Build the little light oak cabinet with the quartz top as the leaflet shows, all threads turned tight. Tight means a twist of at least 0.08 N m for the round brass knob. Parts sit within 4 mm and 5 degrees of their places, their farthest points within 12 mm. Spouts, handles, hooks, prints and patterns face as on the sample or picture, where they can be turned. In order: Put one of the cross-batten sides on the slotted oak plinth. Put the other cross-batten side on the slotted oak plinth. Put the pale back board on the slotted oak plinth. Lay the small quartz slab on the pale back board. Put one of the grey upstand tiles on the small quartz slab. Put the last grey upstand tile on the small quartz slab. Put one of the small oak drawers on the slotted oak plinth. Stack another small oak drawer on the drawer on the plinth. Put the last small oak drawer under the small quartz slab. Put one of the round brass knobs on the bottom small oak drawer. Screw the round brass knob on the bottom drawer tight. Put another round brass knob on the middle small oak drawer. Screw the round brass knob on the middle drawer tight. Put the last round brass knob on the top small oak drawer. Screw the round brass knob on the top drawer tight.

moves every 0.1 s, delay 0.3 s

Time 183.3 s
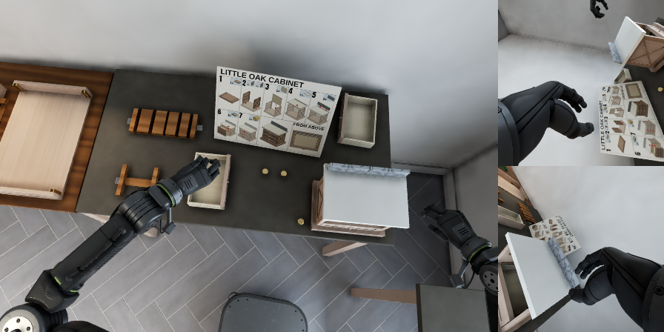C571 R622717293491592537456463582026t512520604i520559605m505558605r492533555l482533550e647713192 L478696321512571569409535479028t513481605i520440606m505441605r492466555l482467550e401680232

B565478554
B565479553
B563479552
B561480550
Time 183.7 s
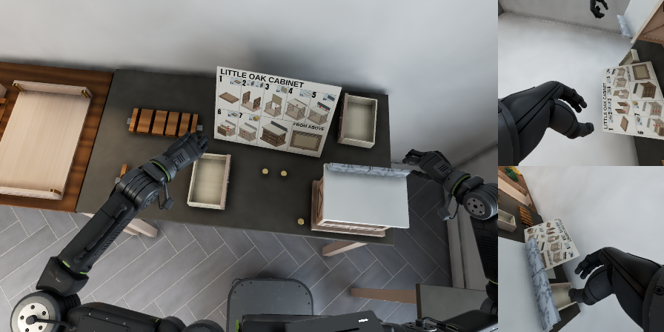C571 R616717331485592535444463574026t512520604i520559605m505558605r492533555l482533550e656713234 L469697337501571570413535466028t513481605i520440606m505441605r492466555l482467550e407680238

B558480548
B554481545
B549483542
B544484537
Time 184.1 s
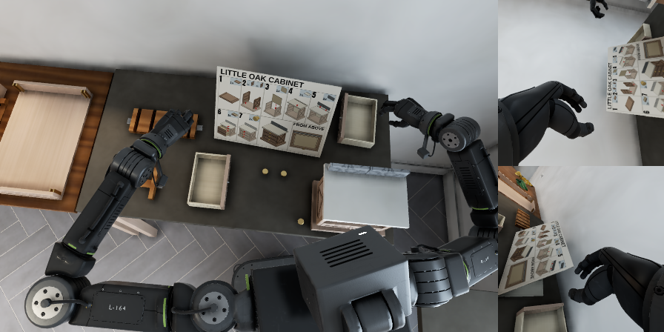C571 R605717369480593532434463565026t512520604i520559605m505558605r492533555l482533550e659713278 L459697352491571570419535453028t513481605i520440606m505441605r492466555l482467550e412680244

B539486532
B533488527
B526491522
B518493516
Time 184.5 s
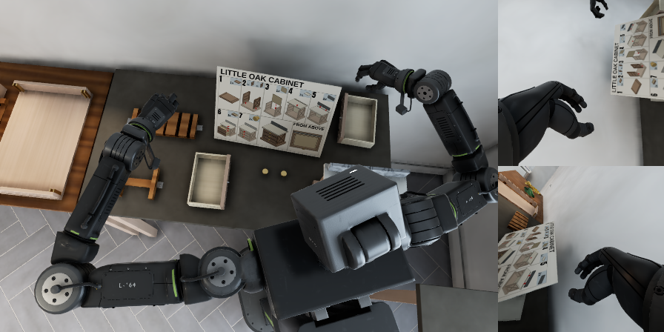C571 R591717397476593530426463557026t512520604i520559605m505558605r492533555l482533550e656713313 L449697363482571568425535444028t513481605i520440606m505441605r492466555l482467550e415680250

B511496510
hold
hold
hold
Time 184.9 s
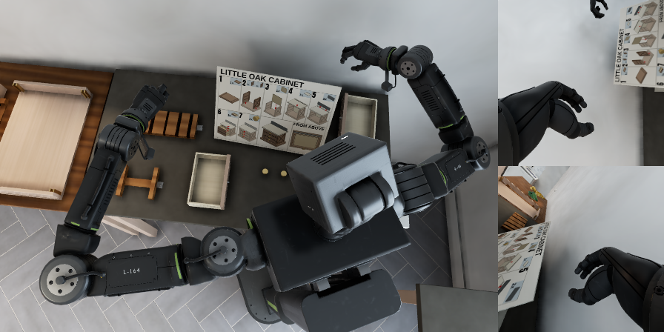C571 R583717412474593528423463552026t512520604i520559605m505558605r492533555l482533550e653713332 L442697368478571567429535439028t513481605i520440606m505441605r492466555l482467550e416680253

hold
hold
hold
hold
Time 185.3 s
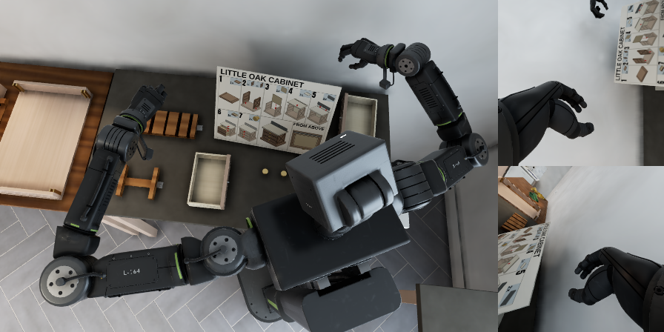C571 R582717412474592528422463551026t512520604i520559605m505558605r492533555l482533550e653713334 L442696368477571567429535439028t513481605i520440606m505441605r492466555l482467550e416680253

hold
hold
hold
hold
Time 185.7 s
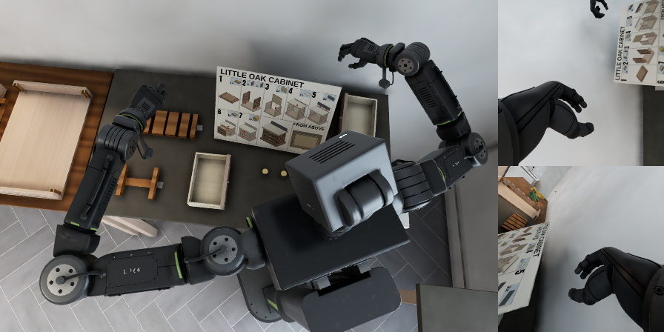C571 R581717413474593528423463551026t512520604i520559605m505558605r492533555l482533550e652713335 L441697368477571567430535438028t513481605i520440606m505441605r492466555l482467550e416680254

hold
R506511500500499500500
R512524500501497500500
R520541501501495500500
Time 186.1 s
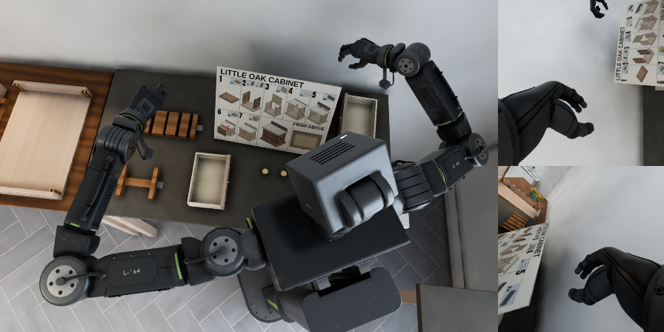C571 R582717412474592528422463551026t512520604i520559605m505558605r492533555l482533550e653713335 L442696368477571567430535438028t513481605i520440606m505441605r492466555l482467550e416680254

R526552500502493500500
R530560499502492499500
R531563496502491499500
R533562493502490498500
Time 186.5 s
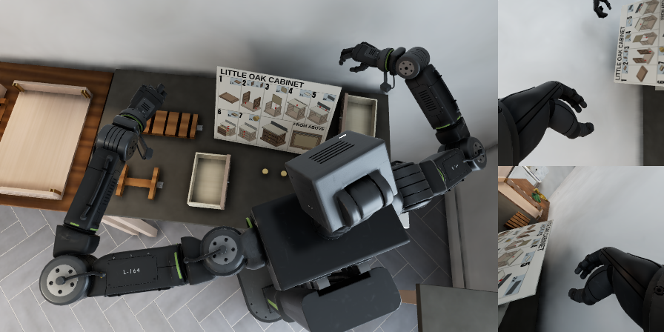C571 R585723413473592528421462549026t512520604i520559605m505558605r492533555l482533550e653716331 L441697368477571567430535438028t513481605i520440606m505441605r492466555l482467550e416680254

R534561489502489498500
R537558486502489498500
R540556483502490499500
R543553482502491499500
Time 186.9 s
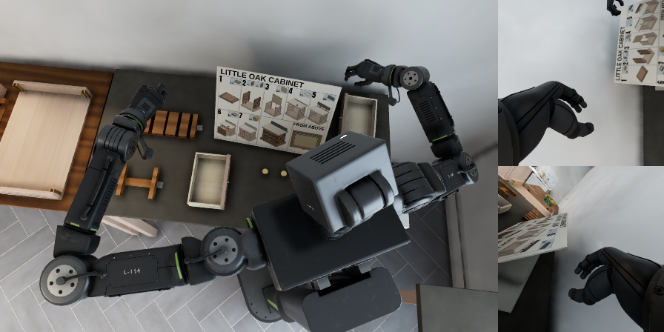C571 R595745412471592527416462539026t512520604i520559605m505558605r492533555l482533550e650725324 L442697368477571567429535438028t513481605i520440606m505441605r492466555l482467550e416680254

R545551481502491499500
R546549482502492499500e501499500
R546546482501493498500e505492505
R541540485501495498500e508487509
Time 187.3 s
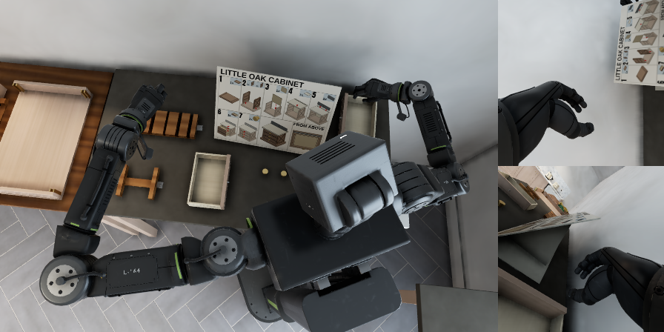C571 R606762408469591526412462529026t512520604i520559605m505558605r492533555l482533550e647731319 L442697368477571567429535438028t513481605i520440606m505441605r492466555l482467550e416680254

R534531488500496498500e506488511
R521518492500498499500e504491509
R510508496e502495505
hold
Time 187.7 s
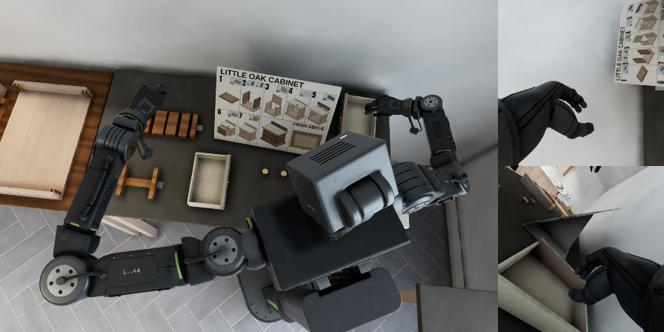C571 R623781401467591524410462519026t512520604i520559605m505558605r492533555l482533550e648730319 L442697368477571567429535438028t513481605i520440606m505441605r492466555l482467550e416680254

hold
R500499499
R500501499
R502508499
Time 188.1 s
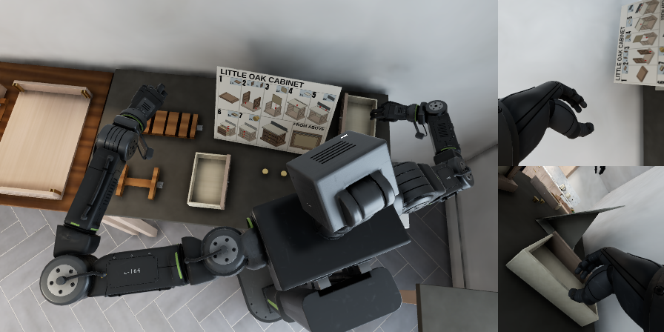C571 R629786400467591524409462518026t512520604i520559605m505558605r492533555l482533550e649727321 L442697368477571567429535438028t513481605i520440606m505441605r492466555l482467550e416680254

R503518500
R503525500501500499500e489507513
R501526500e489505515
R501518499e494502510
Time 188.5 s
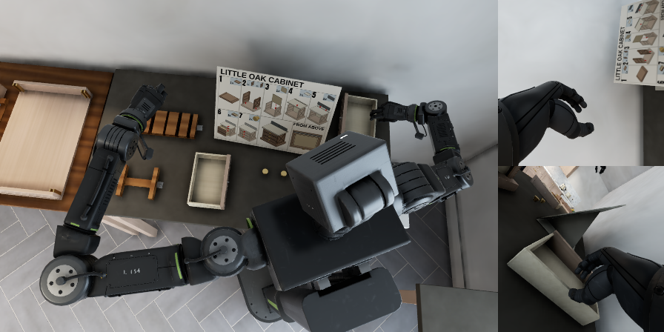C571 R629787400467591524409462518026t512520604i520559605m505558605r492533555l482533550e649728322 L442697368477571567429535438028t513481605i520440606m505441605r492466555l482467550e416680254

hold
R500501499500500500500
R500499499
hold
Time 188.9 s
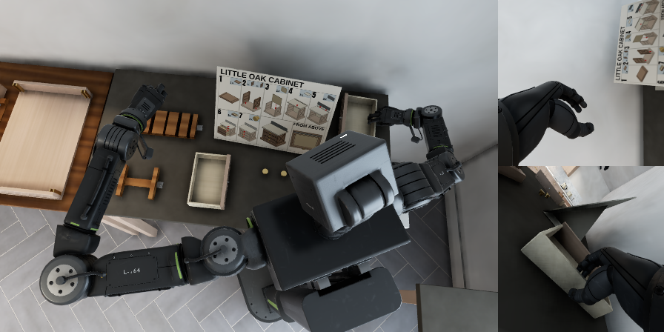C571 R630795400467591524409463517026t512520604i520559605m505558605r492533555l482533550e645730326 L442697368477571567430535438028t513481605i520440606m505441605r492466555l482467550e416680254

hold
Rt500503500i500497500m500498500
Rt500505500i500495500m500496500
hold
Rt500504500i500495500m500496500
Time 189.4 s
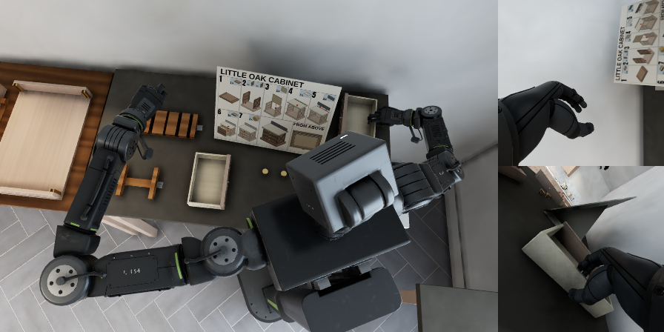C571 R630796400467591524409463517026t512520604i520558605m505558605r492533555l482533550e645730327 L442697368477571567430535438028t513481605i520440606m505441605r492466555l482467550e416680254

Rt500504500i500495500m500496500
Rt500504500i500495500m500496500
Rt500504500i500495500m500496500
Rt500504500i500495500m500496500
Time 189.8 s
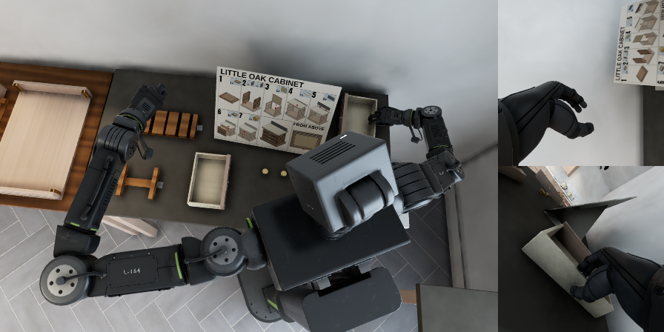C571 R630796400467591524409463517015t513525604i520553605m505553605r492533555l482533550e645730327 L442697368477571567429535438028t513481605i520440606m505441605r492466555l482467550e416680254

Rt500504500i500495500m500496500
Rt500501500i500494500m500496500
Rt500499500i499499500m500496501
Rt500506498i498496498m500499499
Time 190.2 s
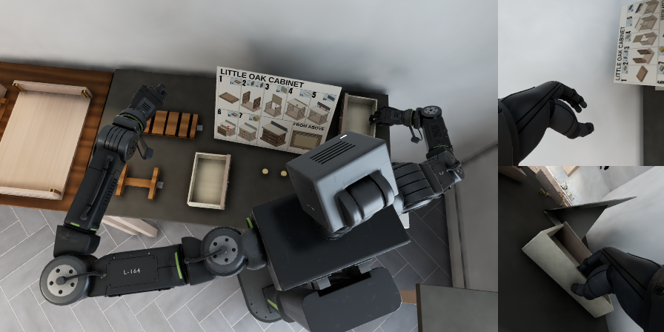C571 R630796400467591524409463517006t513529605i520547606m505549605r492533555l482533550e645730327 L442697368477571567430535438028t513481605i520440606m505441605r492466555l482467550e416680254

Rt502514495i497492496m500498498r500500498l500500498
Rt503521492i498491495m499495496
Rt504522492r500500497l501500498
Rl501501498
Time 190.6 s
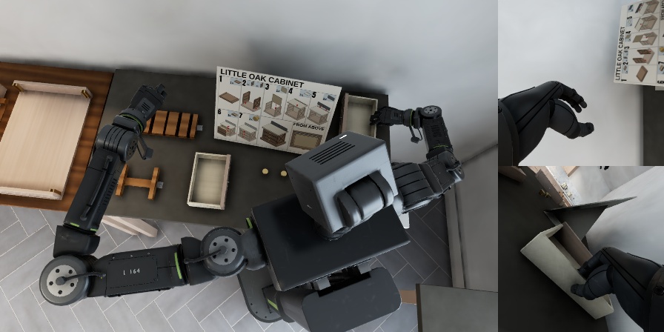C571 R630795400468591524409463517006t512527605i520546607m505545606r492533555l482533550e645730327 L441697368477571567430535438028t513481605i520440606m505441605r492466555l482467550e416680254

R500497499t503518494i498493497m500493497r500500498
R500487499m500492496r500500498l500500498
R500475499
R500464499t503516494i498490496m499491495r500500498l500500498
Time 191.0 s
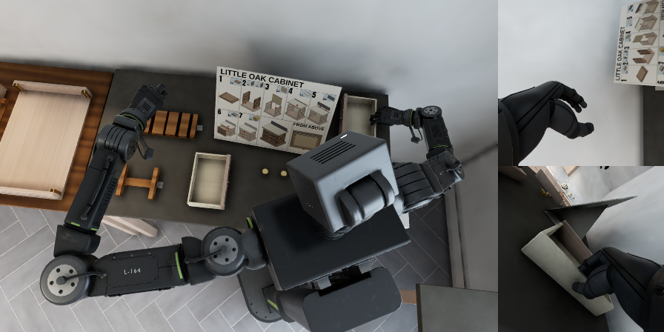C571 R630796400468591524409463517002t512532604i520545605m505547605r492533553l483533548e645730327 L442697368477571567429535438028t513481605i520440606m505441605r492466555l482467550e416680254

R500458498
R504451499i498491496r500500498l500500498
R508446500e522472491
R513440502e522468494
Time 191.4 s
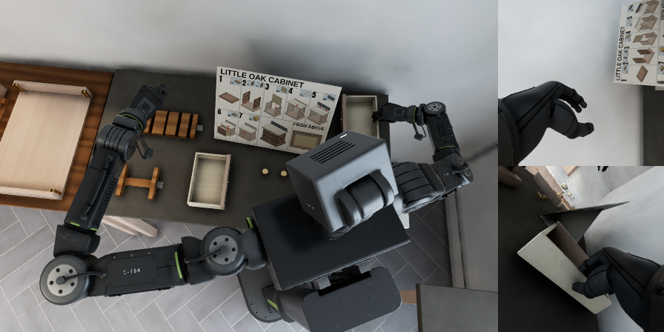C571 R630788400468592524409464518002t511531604i520545605m505548605r492533550l482533546e649727323 L442697368477571567429535438028t513481605i520440606m505441605r492466555l482467550e416680254

R515436501m500489494r499501499l500501499e521466495
R514433500500499501500e518468494
R509432497e515471493
R502432494500498502500e512475491
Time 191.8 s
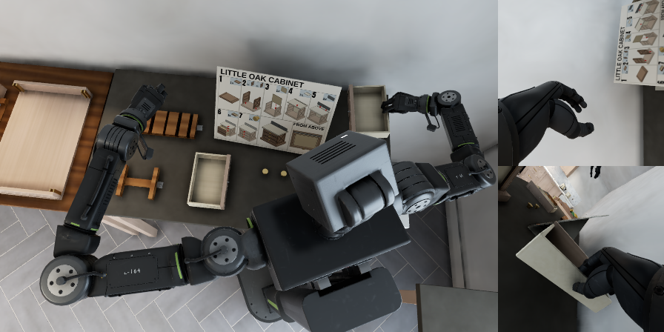C571 R633769401468592524409464518002t510532604i519545605m504548605r492533549l482533544e656718319 L442697368477571567429535438028t513481605i520440606m505441605r492466555l482467550e416680254

R495432491t506516494i499492497r500501499l500501499e511475490
R486434488500497502500e509480489
R478436485500497502500e506488489
R471440483500496502500e504493491
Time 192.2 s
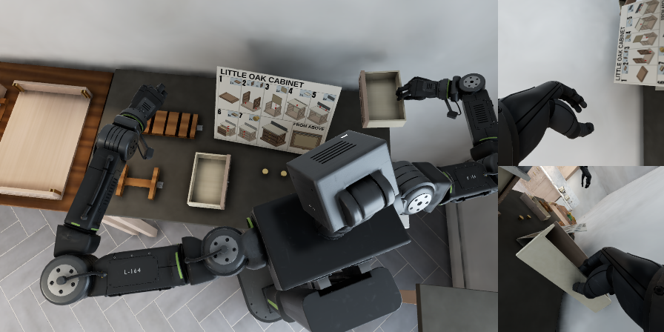C571 R636746400467591524408463516002t511532604i519545605m504548605r491534548l482534543e662707316 L442696368477571567429535438028t513481605i520440606m505441605r492466555l482467550e416680254

R466443480500496503500
R461447479500495503500r500501500
R458450477500494504500
R455454476500493504500
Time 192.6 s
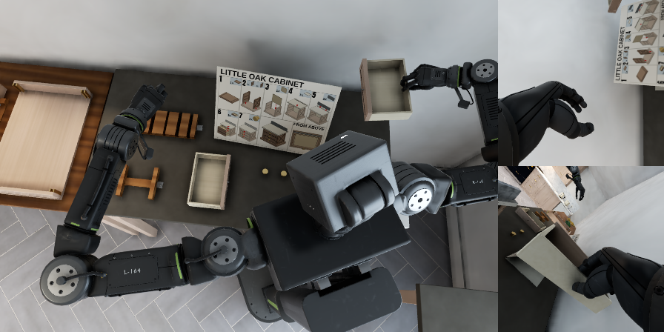C571 R628725395466591523408462513002t511531604i520545605m504548605r491535547l482535543e665702312 L442697368477571567429535438028t513481605i520440606m505441605r492466555l482467550e416680254

R452458475500492505500e501494504
R448464474500491505500m500488493
R445471473499490506500
R443482472500489506500
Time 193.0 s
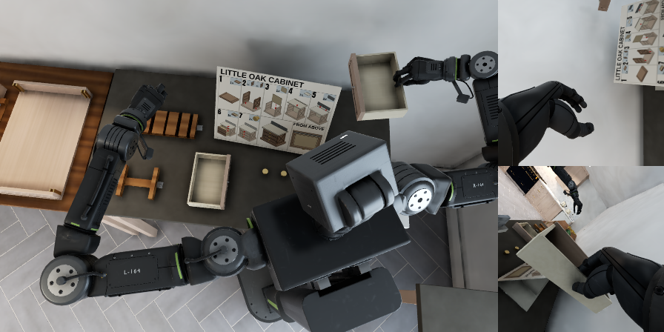C571 R614708388462590520409460507002t511531604i520545605m504548605r492536547l482535543e665702311 L442697368477571567430535438028t513481605i520440606m505441605r492466555l482467550e416680254

R441494471500489507500
R442508471500488507500
R443519472499489506500
R447528474499490506500
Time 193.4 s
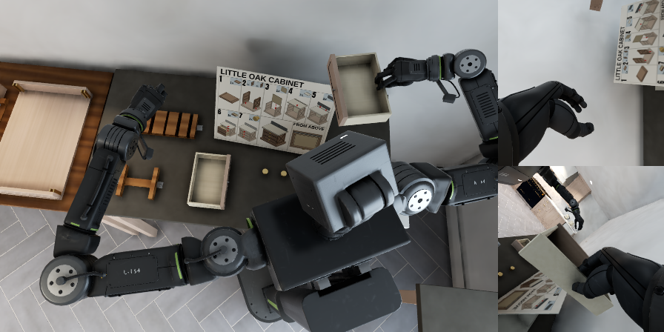C571 R595699379456588515410456497002t512531604i520545605m503547605r492536547l482535543e665699314 L442697368477571567430535438028t513481605i520440606m505441605r492466555l482467550e416680254

R450533475500491505500e499488514
R459532479500493505500e499486514
R468527483500495504500
R482518490
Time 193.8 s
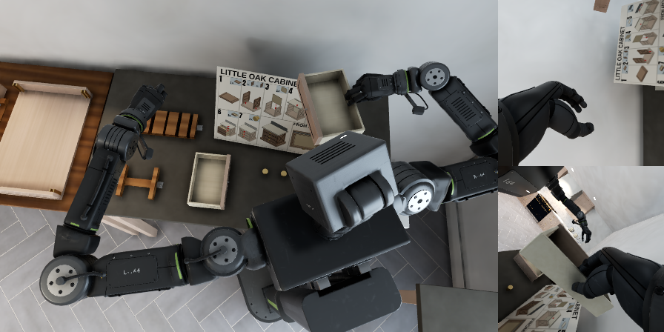C571 R577704370450586509414451487002t512531604i520545605m503547605r492536547l482535543e665697318 L442697368477571567430535438028t513481605i520440606m505441605r492466555l482467550e416680254

hold
hold
R501499499
hold
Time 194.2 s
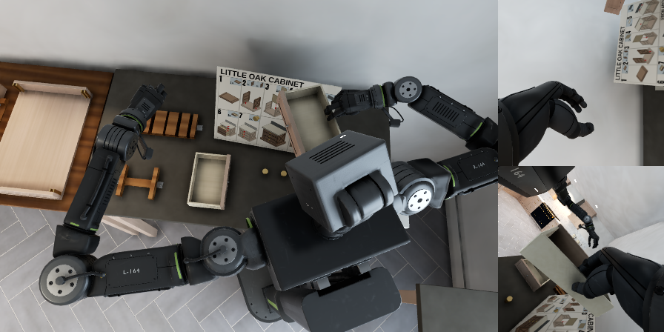C571 R564714364446584505417448481002t512531604i520545605m503547605r492536547l482535543e664693323 L441697368477571567430535438028t513481605i520440606m505441605r492466555l482467550e416679254

hold
B495501500
B487502499
B476503499
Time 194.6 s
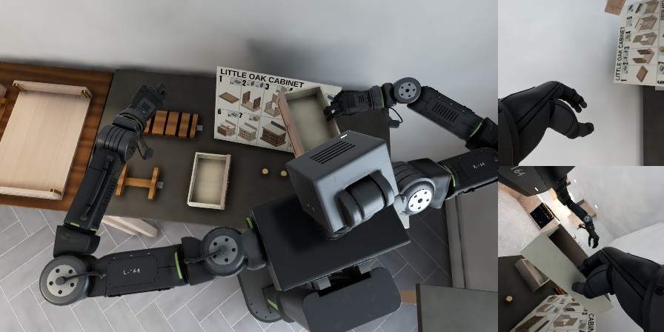C571 R564715364446584505417448481002t512531604i520545605m503547605r492536547l482535543e664693323 L442697368477571567430535438028t513481605i520440606m505441605r492466555l482467550e416680254

B467504499
B458506499
B450507498
B443508497
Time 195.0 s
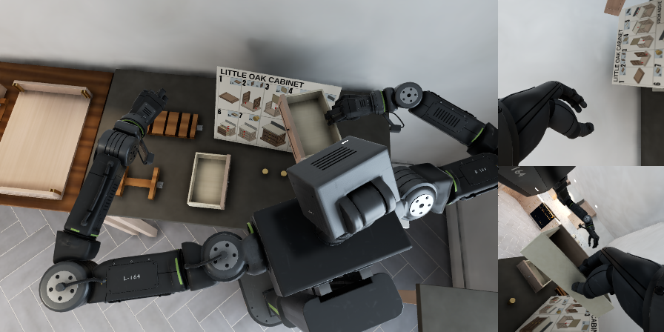C571 R565715359446584505417448481002t512531604i520545605m503547605r492536547l482535543e665693317 L443697363478571566429535438028t513481605i520440606m505441605r492466555l482467550e417679249

B437509497
B433510497
B430510497
B428510497
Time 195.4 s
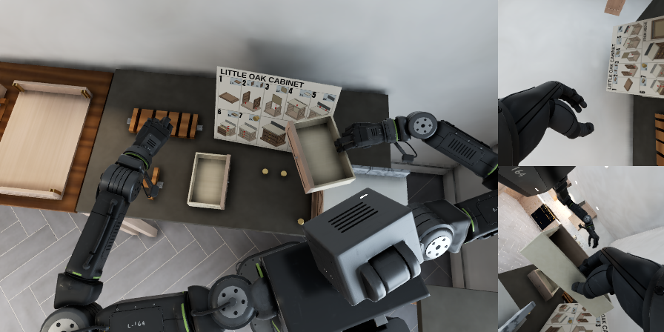C571 R570715337446584506417448481002t512531604i520545605m503547605r492536547l482535543e670693297 L448697341478571567429535439028t513481605i520440606m505441605r492466555l482467550e421679230

B428510497
B429510497
B431509497
Ri497491497m501488493 B435509498
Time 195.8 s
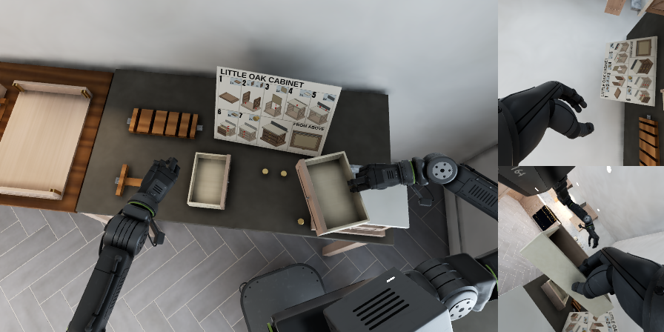C571 R576715308446584506417448482002t512531604i520545605m503547605r492536547l482535543e675693268 L454697313479571567429535440028t513481605i520440606m505441605r492466555l482467550e426679203

B441508498
B448508498
B455506498
Rt503517493i499492496m498490493 B463505498
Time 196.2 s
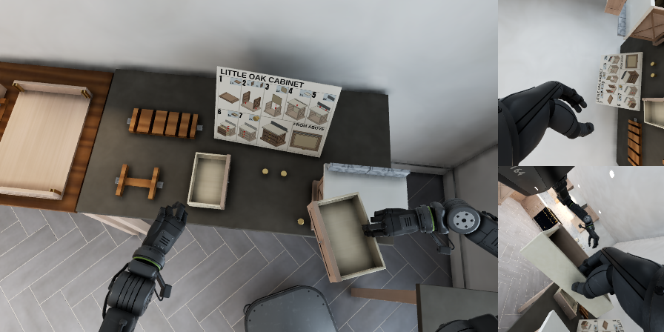C571 R582715280446584507417448483002t512531605i520545606m505547605r492536547l482535543e681693240 L460696286479571567428535440028t513481605i520440606m505441605r492466555l482467550e431680176

B472504499
B482503499
Ri498493497m500488493 B492501500
hold
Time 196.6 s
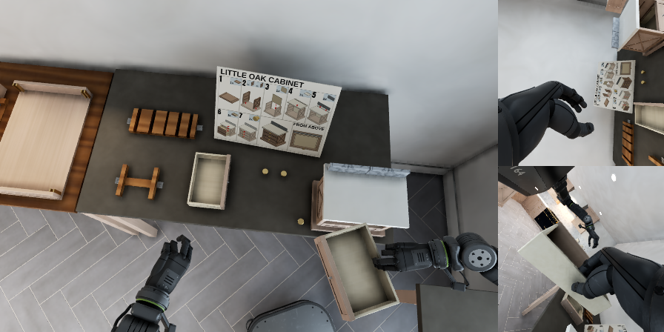C571 R586715262446584507417448483002t512530604i519544605m505547604r492536547l482535543e684693220 L463696269479571567428535441028t513481605i520440606m505441605r492466555l482467550e435680158

hold
hold
hold
hold
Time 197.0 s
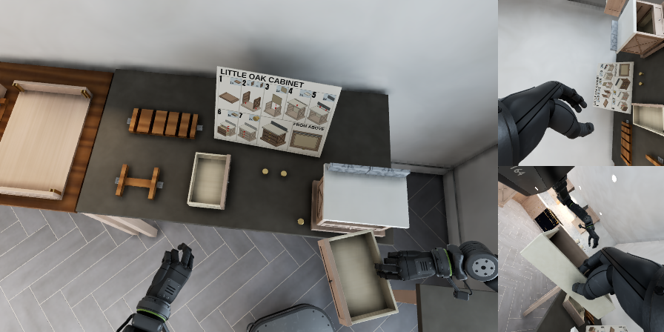C571 R586715259446584507417448483002t511530604i519545605m501546604r492536547l482535543e685693215 L464696266479571567428535441028t513481605i520440606m505441605r492466555l482467550e435680153

R505507492500499500500 L510505498499502499500t500501500i500499500m500499500
R509518490500498500500 L520514502497504498500
R510535490500497499500 L534525506494507497500
R507547491501496499500t501518494i499491497 L544531507492509497500m500499500
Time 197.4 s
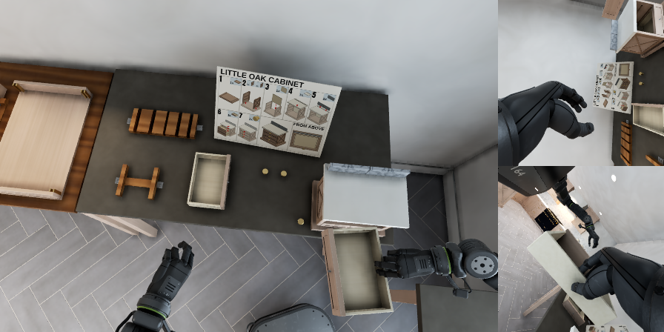C571 R586715259446584507417448483002t513530604i519545605m501545603r492536547l482535543e685693215 L464697267479571567428535441028t513481605i520440606m505441605r492466555l482467550e435680153

R501553494501495498500e499494510 L549532504490510496500
R496554497501495498500e496481527 L549532501490511495500
R494548501e493484532 L543528499491510495500
R494541502500498498500e492507520 L536524497492509496500
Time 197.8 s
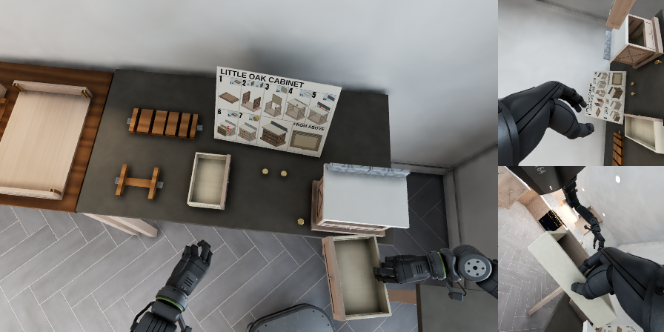C571 R589727256447584505417449480002t513530605i520546606m501544603r492536547l482535543e685697211 L476705269487576563424534444029t513482605i520440606m505440605r492466555l482467550e435681159

R494534503500498499500 L530519496493508496500
R493531501500497499500 L529518494493508496500
R490537501501496498500t501518493i498491496m503491495 L534522492491510495500
R485544501501495498500 L542528489489513495500
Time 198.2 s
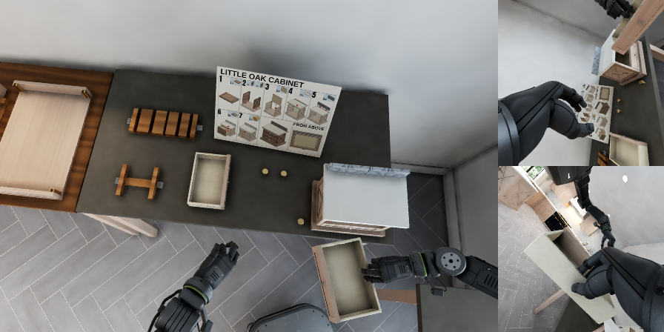C571 R587744257448586503416451476002t512529605i520545605m501544603r492536547l482535543e684694219 L490715269498583555420532450030t513482605i520439606m505439605r492466555l482467550e435683168

R484540498501494497500 L548533486487515494500
R486527493501493497500m502492495 L551535483486516493500e508513532
R492513492501494497500 L551535480486515493500e510515532
R497504493 L551534478487514493500e512517532
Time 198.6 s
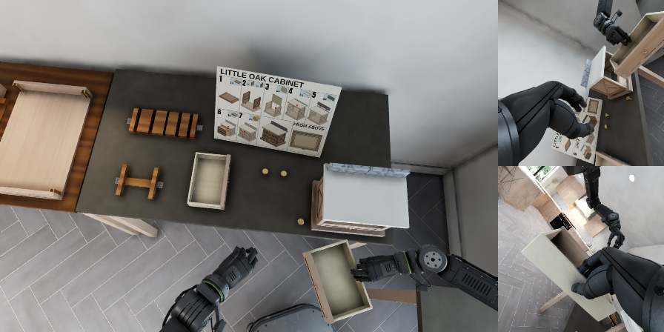C571 R583758258450587501417452472003t511530605i520544605m503546604r492536547l482535543e679709220 L503724266509589545416531456030t513482605i520439606m505439605r492466555l482467550e436685175

L552532477488513494500e514520532
Rt507517494i498495498 L554530478489512495500e516519534
L555527478490511495500e519519535
Rt510517494m498487492 L555524479492510496500
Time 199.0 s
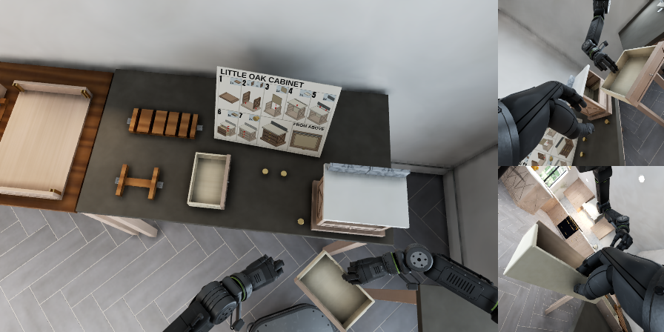C571 R580763256453588499417455466002t507531604i520542604m506549605r492536547l482535543e675717221 L521736259523593528411532467030t513482605i520439606m505439605r492466555l482467550e439690186

L549518480494508496500
L541512483495506497500
Rt510517494m499487493 L526505488
L513502492
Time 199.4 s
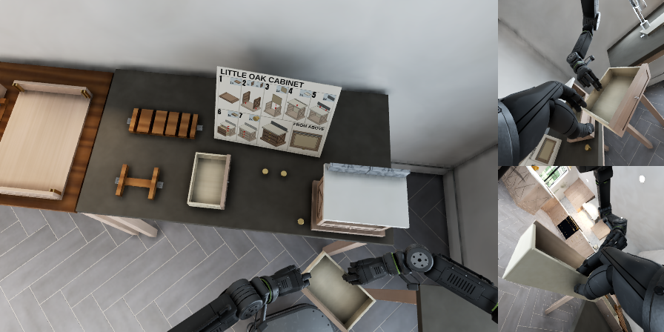C571 R581763256453588499417456466002t507531604i519543605m506549605r492536547l482535543e675717221 L540746251531594513409533475030t513482605i520439606m505439605r492466555l482467550e445697198

hold
hold
hold
hold
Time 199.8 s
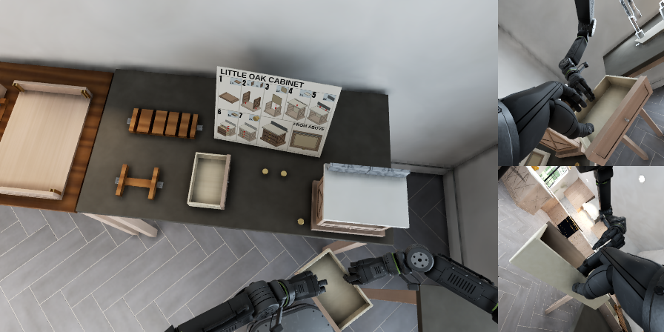C571 R581763256453588499417455466003t511530604i520544605m508547605r492536547l482535543e675717221 L549748248533594509409534477030t513482605i520439606m505439605r492466555l482467550e450700204

hold
R500498499 L499500499
R499498499 L498500499
Rt508518493m496488493
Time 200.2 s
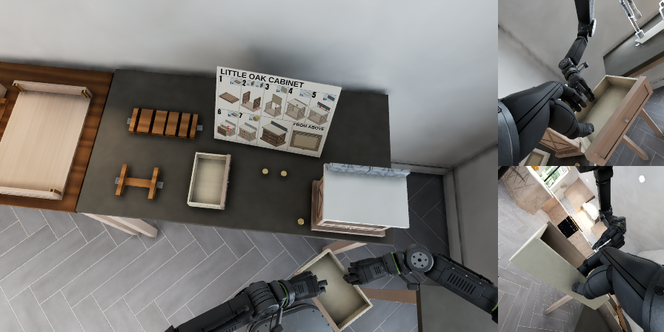C571 R581763256453588499417456466003t511530604i520544605m508547605r492536547l482535543e675717221 L549748248533594509409534477030t513482605i520439606m505439605r492466555l482467550e450700204

hold
hold
hold
L501503494501496499500
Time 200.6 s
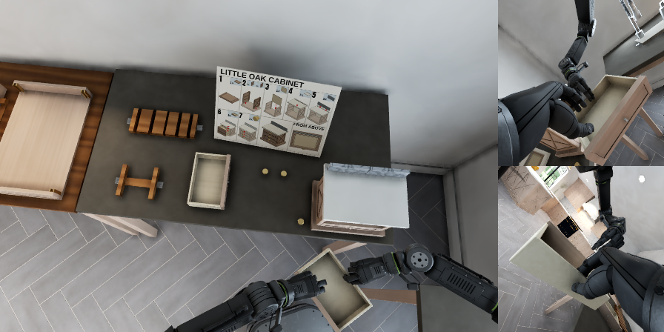C571 R580763256453588499417455466003t512530604i520544605m507548605r492536547l482535543e675717221 L549748248533594509409534477030t513482605i520439606m505439605r492466555l482467550e450700204

L503506489501492498500
Rt502518493i498491497m499491494 L506510482502487496500
L508512478503484495500
L508513477504482494500
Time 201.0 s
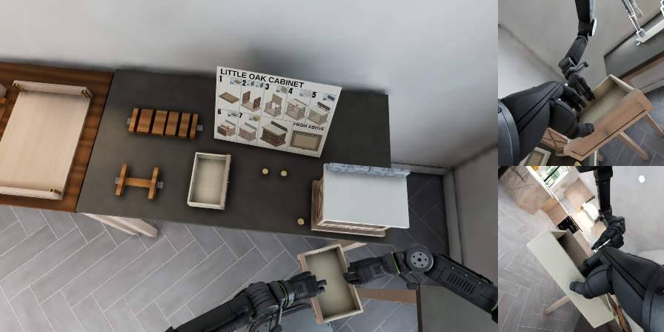C571 R580763256453588499417455466003t516530605i520546606m505545603r492536547l482535543e675717221 L549749247533594510410535475030t513482605i520439606m505439605r492466555l482467550e450701204

Rt500518493m499492495 L507514479504482494500
L505518486503487496500
L505522494502492498500
L505525500
